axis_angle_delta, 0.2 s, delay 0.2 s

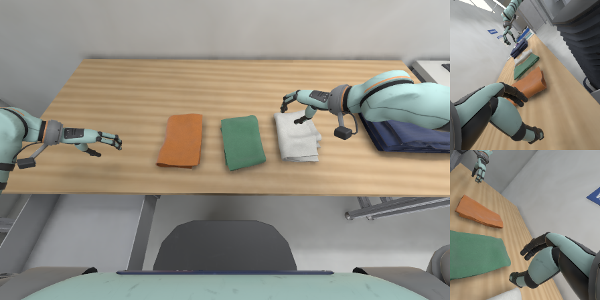R 454 -189 991, 18 18 -97, 68 69 25, 35, tips 13 15 104, 18 63 105, 4 63 105. L 388 369 901, 4 -14 -99, -35 93 -14, 54, tips 12 -6 105, 18 -73 105, 3 -73 105. Base. Head 0 53. Camera 130 1 1351, 50 0 -87, 0 -100 0

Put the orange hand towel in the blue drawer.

right position: 0.0 0.0 0.0; rotation: 0.96 -0.06 0.27 0.1; gripper: 3.5; thumb: 0.0 0.0 0.0; index: 0.0 0.0 0.0; middle: 0.0 0.0 0.0
left position: 4.8 -6.8 -0.3; rotation: -0.23 -0.12 -0.97 11.9; gripper: 5.4; thumb: 0.0 0.0 0.0; index: 0.0 0.0 0.0; middle: 0.0 0.0 0.0
base: 0.0 0.0 0.0
